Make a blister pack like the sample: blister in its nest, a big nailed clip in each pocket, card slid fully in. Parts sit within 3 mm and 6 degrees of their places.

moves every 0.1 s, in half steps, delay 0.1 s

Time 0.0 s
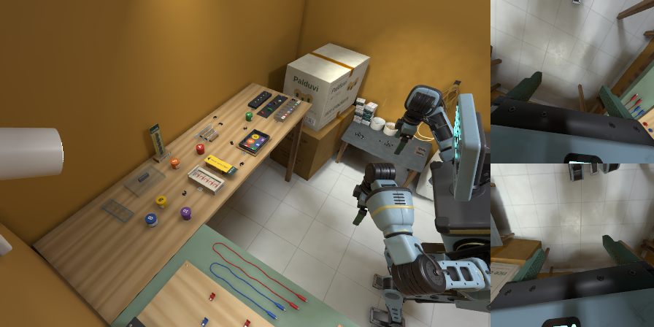C546 R672696475501600501460501408110e720671526 L610714397500600500460500409110e617677324

hold
B502500500
B506501499
B513503498
B520505496
B526506495
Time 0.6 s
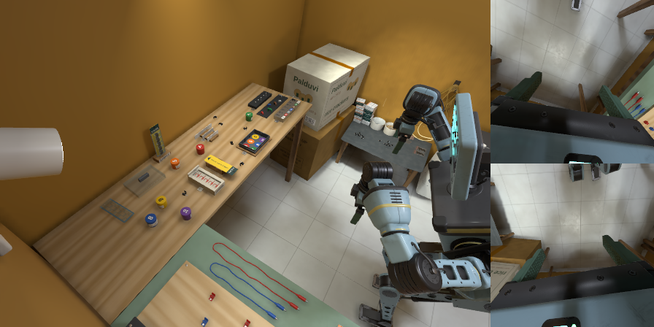C546 R667696476500600501460501409110e716671527 L605713399500600500459500409110e611677325

B532507494
B537509494
B543510493
B548511492
B553512491
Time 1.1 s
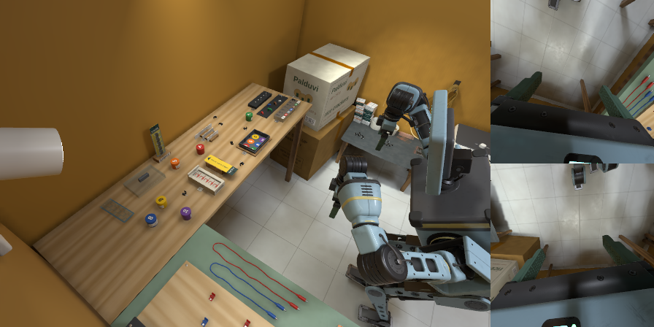C546 R646696483500600501457501410110e698671532 L581713407500600500456500410110e589677333

B557513490
B561513489
B564514489
B566515489
B568515488
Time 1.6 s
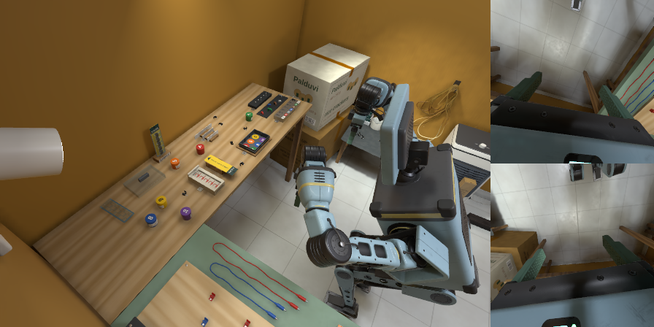C546 R615696494501600501453501412110e670671540 L548714421500600500453500412110e553677345

B571515487
B572516487
B572516488
B572516488
B571516488
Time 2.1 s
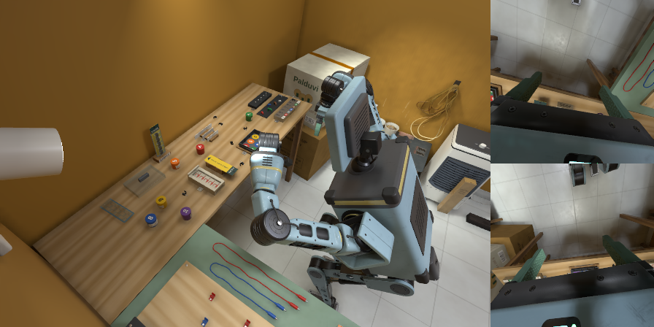C546 R585696506501600501450501414110e639671551 L514714436500600500449500414110e512677362

B570515488
B568515488
B565514488
B562514489
B559513490
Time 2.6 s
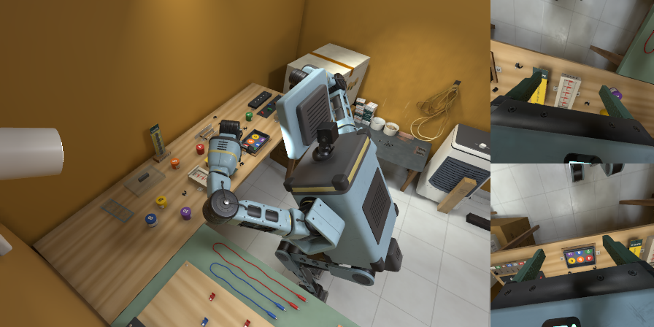C546 R551696521501600501446501416110e610671563 L478714455500600500445500417110e475677379

B555512491
B550511491
B545511492
B540509493
B535508494
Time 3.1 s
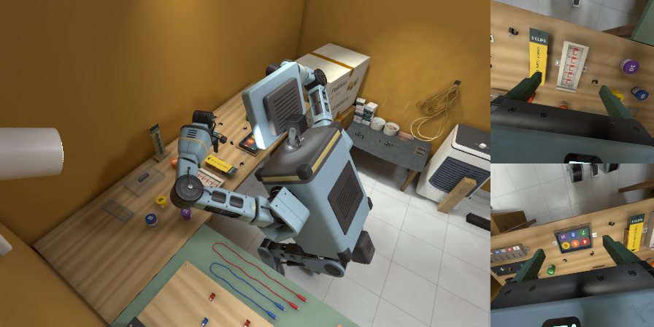C546 R531696531501600501443501418110e589671572 L456714466500600500443500418110e449677393

B529506495
B522505496
B516504497
B510503498
hold
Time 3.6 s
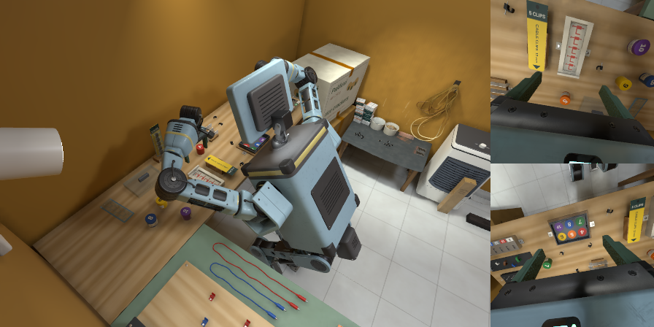C546 R522696536501600501442501418110e580671576 L446714473500600500441500419110e437677399

hold
hold
hold
hold
hold
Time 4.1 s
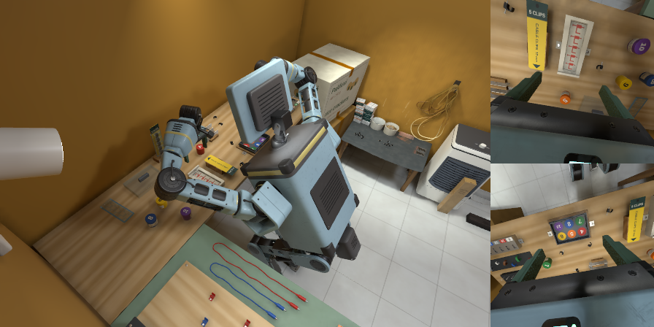C546 R522696536501600501442501418110e580671576 L446714472500600500441500419110e437677399

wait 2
E501510
E505536
E509567
E513592
E514598
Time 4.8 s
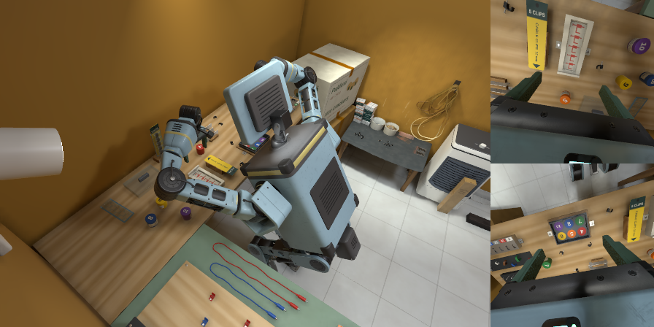C546 R522696536501600501442501418110e580671576 L446714472500600500441500419110e437677399

E511582
hold
hold
hold
hold
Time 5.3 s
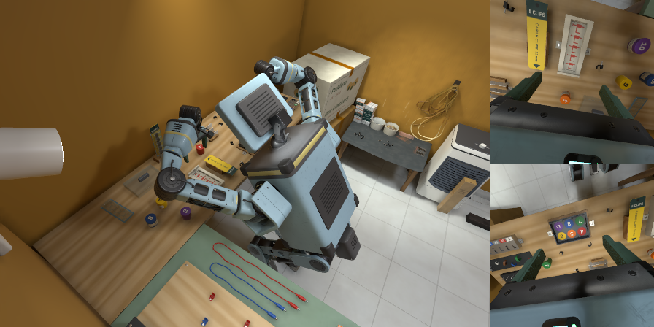C546 R522696536501600501442501418110e580671576 L446714472500600500441500419110e437677399

hold
hold
hold
R508506521500504500500 L478506486500490500462
R516514547500512500500 L452514470500478500500
R526522572500524500500 L432520459500456500500
